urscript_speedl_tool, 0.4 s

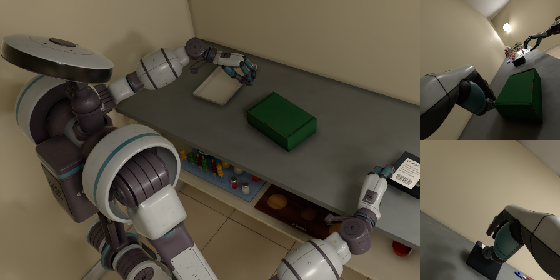R 374 1242 959, 51 55 66, 31 -84 45, 31, tips 21 32 153, 30 84 154, 6 84 155. L -24 1199 1501, 49 86 -13, -83 51 24, 0, tips 21 -49 153, 30 -64 155, 6 -63 154. Base. Camera 2215, -11 71 70, 99 15 0

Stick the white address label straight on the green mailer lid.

speedl(in_tool([-0.080, -0.016, 0.063, -0.12, -0.16, 0.14]), a=5) # right
rq_move(188) # right
set_thumb([0.000, 0.000, 0.000]) # right
set_index([0.000, 0.000, 0.000]) # right
set_middle([0.000, 0.000, 0.000]) # right
speedl(in_tool([0.000, 0.000, 0.000, 0.00, 0.00, 0.00]), a=5) # left
rq_move(255) # left
set_thumb([0.000, 0.000, 0.000]) # left
set_index([0.000, 0.000, 0.000]) # left
set_middle([0.000, 0.000, 0.000]) # left
set_base([0.000, 0.000, 0.000])
